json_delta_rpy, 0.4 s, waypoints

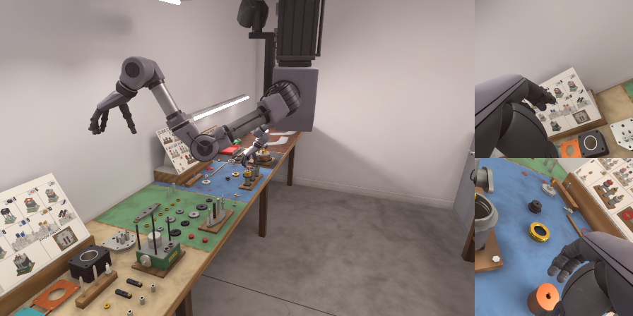R 230 -595 860, 0 1 -100, 91 42 0, 47, tips 15 16 124, 23 78 125, 5 78 125, -11 40 66, -27 38 59. L 593 425 1370, 0 0 -100, -100 0 0, 96, tips 15 12 123, 26 -105 124, 5 -106 125, -16 -106 122, -40 -102 103. Base. Camera 76 1305 1618, 12 -93 -35, -99 -13 0

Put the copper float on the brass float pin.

{"right": {"position": {"x": 0.6, "y": -0.3, "z": -8.2}, "rotation": {"roll": -0.4, "pitch": 0.3, "yaw": 0.1}, "thumb": {"thumb_x": 0.1, "thumb_y": 0.5, "thumb_z": 0.0}, "index": {"index_x": 0.3, "index_y": 0.0, "index_z": 0.0}, "middle": {"middle_x": 0.0, "middle_y": 0.1, "middle_z": 0.0}, "ring": {"ring_x": -0.2, "ring_y": -0.1, "ring_z": -0.6}, "little": {"little_x": -0.3, "little_y": 0.0, "little_z": -0.3}}, "left": {"position": {"x": 0.0, "y": -0.2, "z": 0.0}}, "base": {"forward": -0.1, "left": -0.2, "turn_left": 0.0}}
